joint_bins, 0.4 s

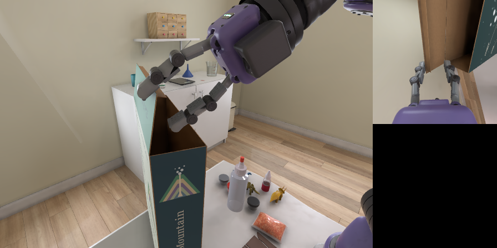R joints -21 -25 105 -40 44 -89, 227 224 370, 46 66 -59, -23 -55 -80, 40. Camera 68 338 439, 67 -61 -43, -67 -74 0

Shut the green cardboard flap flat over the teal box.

117 102 145 164 158 104 124
